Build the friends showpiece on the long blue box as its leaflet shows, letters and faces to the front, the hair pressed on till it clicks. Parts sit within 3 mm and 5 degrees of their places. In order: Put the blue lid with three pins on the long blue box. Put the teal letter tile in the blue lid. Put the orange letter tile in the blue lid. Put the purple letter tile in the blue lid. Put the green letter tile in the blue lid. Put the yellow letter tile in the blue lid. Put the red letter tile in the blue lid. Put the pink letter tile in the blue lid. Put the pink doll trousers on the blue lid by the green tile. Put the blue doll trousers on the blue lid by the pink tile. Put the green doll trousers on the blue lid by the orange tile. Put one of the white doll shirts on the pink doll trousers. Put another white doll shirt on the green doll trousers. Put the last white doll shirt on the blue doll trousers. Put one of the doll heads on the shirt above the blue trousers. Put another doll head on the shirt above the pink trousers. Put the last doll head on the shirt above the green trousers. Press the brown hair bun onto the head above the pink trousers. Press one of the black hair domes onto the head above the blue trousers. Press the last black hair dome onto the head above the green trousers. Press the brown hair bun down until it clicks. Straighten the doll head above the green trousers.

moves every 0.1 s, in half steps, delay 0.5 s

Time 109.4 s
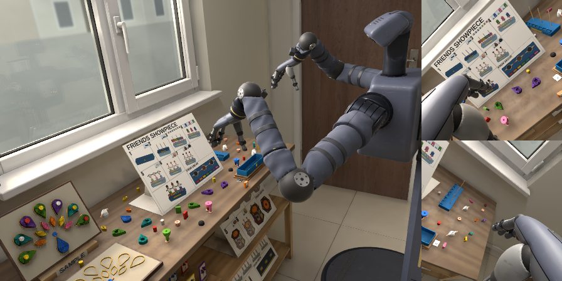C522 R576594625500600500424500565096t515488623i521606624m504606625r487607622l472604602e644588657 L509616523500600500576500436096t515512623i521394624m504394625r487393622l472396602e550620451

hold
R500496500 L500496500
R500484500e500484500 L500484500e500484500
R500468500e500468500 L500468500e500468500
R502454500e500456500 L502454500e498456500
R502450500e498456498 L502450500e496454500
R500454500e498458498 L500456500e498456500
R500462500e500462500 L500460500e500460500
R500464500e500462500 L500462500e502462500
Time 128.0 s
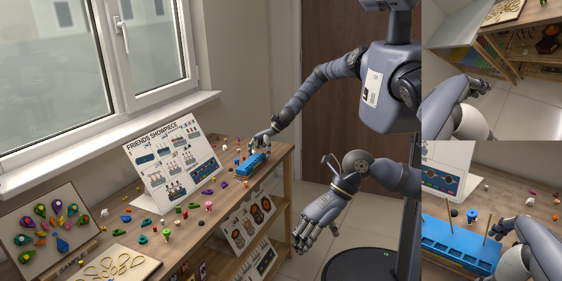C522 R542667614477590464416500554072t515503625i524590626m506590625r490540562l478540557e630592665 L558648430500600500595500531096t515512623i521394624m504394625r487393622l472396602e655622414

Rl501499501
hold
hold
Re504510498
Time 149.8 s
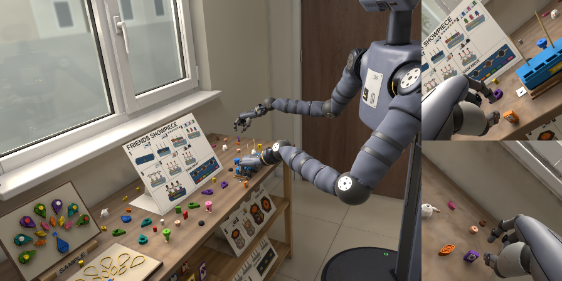C522 R528665689470595512412468535000t516545622i521576625m506536572r491533568l480534562e635630641 L523665553473595518579533447000t517454622i521423626m505464572r491467568l481467563e591631459

hold
hold
L500478498
L500458498
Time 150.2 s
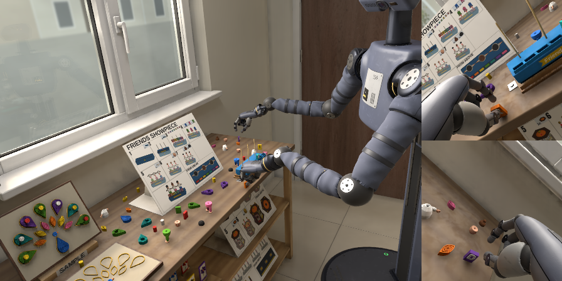C522 R528665689470595512412468535000t516545622i521576625m506536572r491533568l480534562e635630641 L524673555473595517580532449000t517454622i521423626m505464572r491467568l481467563e595634462

L500452500
L500458500e482486493
L500474500
hold
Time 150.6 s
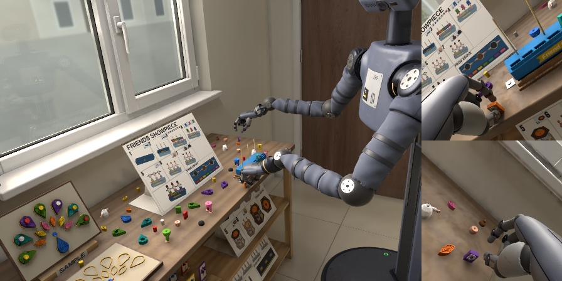C522 R528665689470595512412468535000t516545622i521576625m506536572r491533568l480534562e635630641 L524675555473595517580532449000t517454622i521423626m505464572r491467568l481467563e595635463

hold
L482500497
L464500494500502500500
L456498492
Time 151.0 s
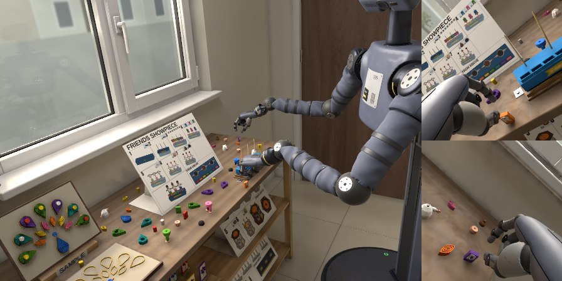C522 R528665689470595512412468535000t516545622i521576625m506536572r491533568l480534562e635630641 L524665554472594517580533449000t517454622i521423626m505464572r491467568l481467563e593633461

L462500492
L478500495
hold
hold
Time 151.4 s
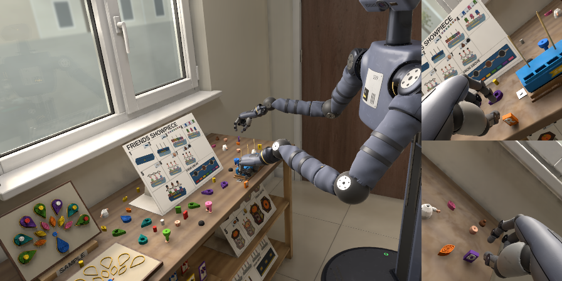C522 R528665689470595512412468535000t516545622i521576625m506536572r491533568l480534562e635630641 L521665554472595517580533449000t517454622i521423626m505464572r491467568l481467563e591632461

hold
L500500500
hold
L510500501
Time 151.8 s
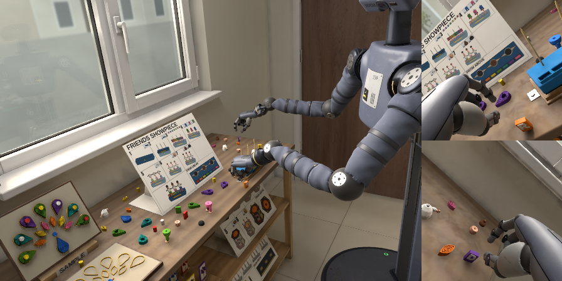C522 R528665689470595512412468535000t516545622i521576625m506536572r491533568l480534562e635630641 L515665553473595518579532449000t517454622i521423626m505464572r491467568l481467563e588629462

L526500499
L536500500500498500500
L536500500500496500500
L528500500
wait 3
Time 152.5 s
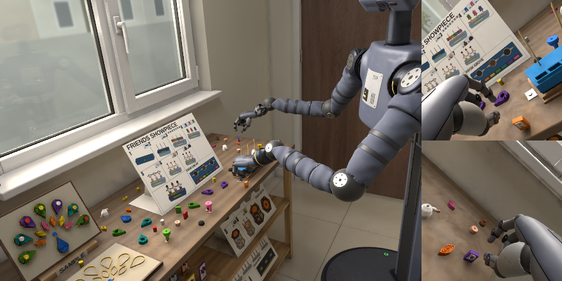C522 R528665689470595512412468535000t516545622i521576625m506536572r491533568l480534562e635630641 L517665553473595517579532449000t517454622i521423626m505464572r491467568l481467563e589630461

L504522506
L507542512500502500500
L507548510e511510511
L502542504e508506504
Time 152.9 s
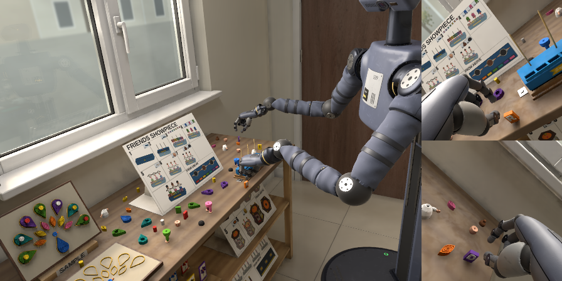C522 R528665689470595512412468535000t516545622i521576625m506536572r491533568l480534562e635630641 L523665553472595517580533450000t517454622i521423626m505464572r491467568l481467563e592632460

L500526498
hold
hold
hold
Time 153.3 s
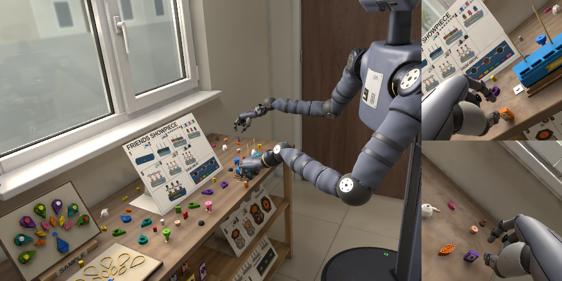C522 R528665689470595512412468535000t516545622i521576625m506536572r491533568l480534562e635630641 L524669554473595517580532449000t517454622i521423626m505464572r491467568l481467563e594634462

L500500500t501493497i500507500
Li500508500
Lt501494497
hold
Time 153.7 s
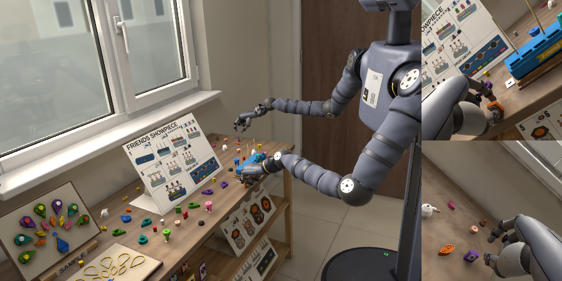C522 R528665689470595512412468535000t516545622i521576625m506536572r491533568l480534562e635630641 L524675555472595517580532449000t517454622i521423626m505464572r491467568l481467563e595635462

Lt501496497i500504499
Lt501495497i500505499
Lt501494497i500506498
Lt500494497i499506498
Lt500494498i499506498
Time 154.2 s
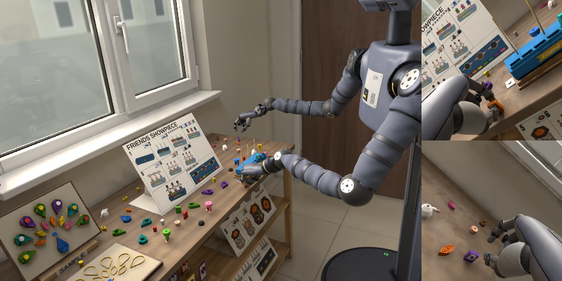C522 R528665689470595512412468535000t516545622i521576625m506536572r491533568l480534562e635630641 L524675555472595517580532449000t517449620i521430626m505464572r491467568l481467563e595635462

hold
hold
hold
L500484500
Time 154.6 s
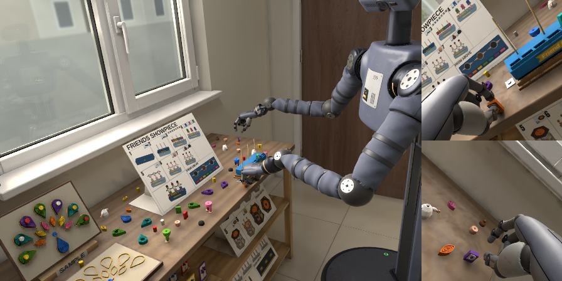C522 R528665689470595512412468535000t516545622i521576625m506536572r491533568l480534562e635630641 L524675555472595517580532449000t518447619i521431625m505464572r491467568l481467563e595635462

L502464504498502498500
L505444520494508492500
L512432537489512487500t500501500i500500501
L517428555483506485500t501501500i501501501
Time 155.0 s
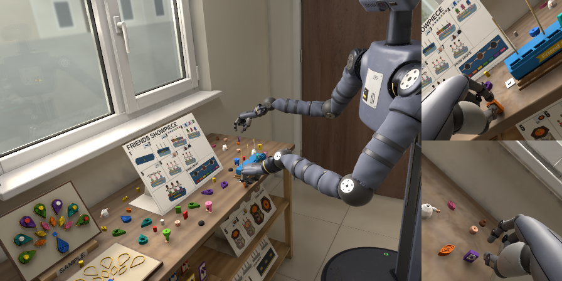C522 R528665689470595512412468535000t516545622i521576625m506536572r491533568l480534562e635630641 L524675555472595517580532449000t518446619i521433624m505464572r491467568l481467563e595635462

L522434567479494487500i501502501e451462585
L526450580478482499500t502499499i501504500e468468606
L525468586481474513500i500505499e476464611
L520498575489474521500t501497499i499506498e483462593
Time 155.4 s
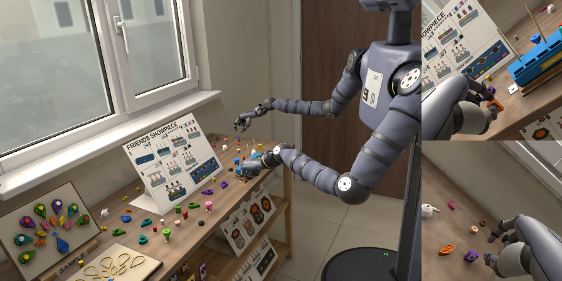C522 R528665689470595512412468535000t516545622i521576625m506536572r491533568l480534562e635630641 L525668556475595516579530447000t517447619i521431625m505464572r491467568l481467563e591632463

L511522557495480524500e490468568
L504538530497488514500e494480538
L502538508500496506500e491486514
L500524498t499496498i499500500
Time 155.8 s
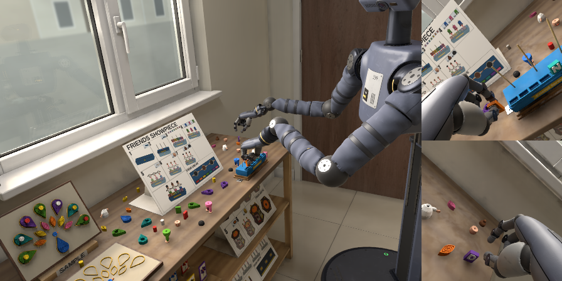C522 R528665689470595512412468535000t516545622i521576625m506536572r491533568l480534562e635630641 L529655569482598502583516446000t518449620i522430626m505464572r491467568l481467563e582625479

L500508498t498493497
Lt498492496i499500499
Lt500491496i500502499
L500500500500500498500i501505498
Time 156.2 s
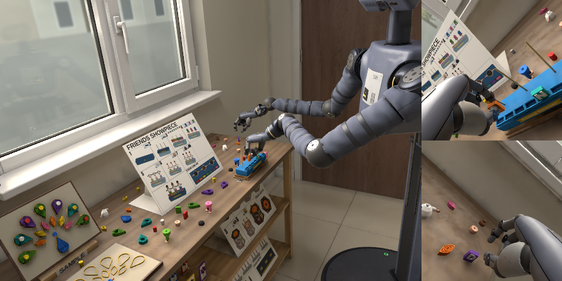C522 R528665689470595512412468535000t516545622i521576625m506536572r491533568l480534562e635630641 L531658582469595492587525458000t518450620i521432626m505464572r491467568l481467563e579618494

L498498500498500492500t502494498i501508498e492488504
L498496500495502488500e486478505
L498496500493502486500
L500498498493502486500e488478507
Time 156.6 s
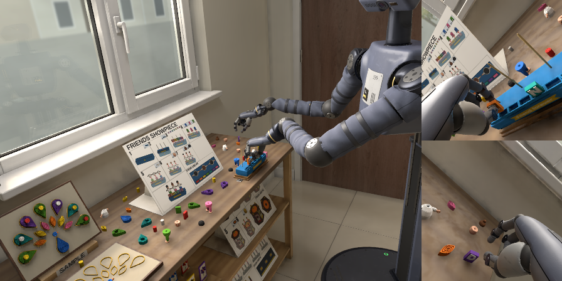C522 R528665689470595512412468535000t516545622i521576625m506536572r491533568l480534562e635630641 L531661582468595493587526458000t517447619i520429626m505464572r491467568l481467563e578617494

L500500500
L500504500
L502508500t500501499i498504500
Lt501502499i498506501
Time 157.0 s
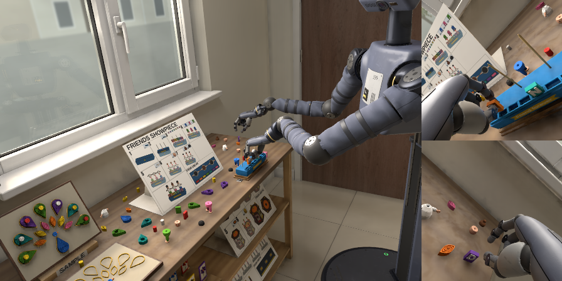C522 R528665689470595512412468535000t516545622i521576625m506536572r491533568l480534562e635630641 L531661582473596491588521457000t517447619i522429625m505463572r491467568l481467563e577615495

L500502502i497506501
L500504502502500500500i498507500
L502508498514500505500t502497498i500506498
L502510492526502509500t501494498i502502499
